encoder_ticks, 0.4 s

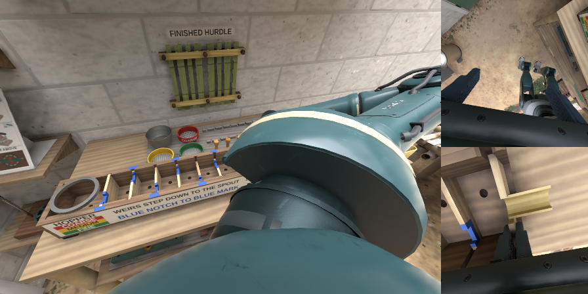R joints 75 126 -106 129 -102 63 47, 152 -492 69, -1 0 -100, -67 -74 1, 7. L joints 154 58 -115 99 -53 114 -138, 347 316 466, 0 0 -100, 0 -100 0, 110. Torso joints 447. Base. Head -59 42. Camera 72 -71 542, 38 -64 -67, -86 -51 0
2904,3479,836,3510,891,2763,2580,7,3797,2710,736,3180,1442,3350,479,110,447,0,0,2048,1376,2526

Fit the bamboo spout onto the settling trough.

2904,3480,837,3511,891,2763,2581,21,3797,2710,736,3180,1442,3351,479,110,447,0,0,2048,1376,2526
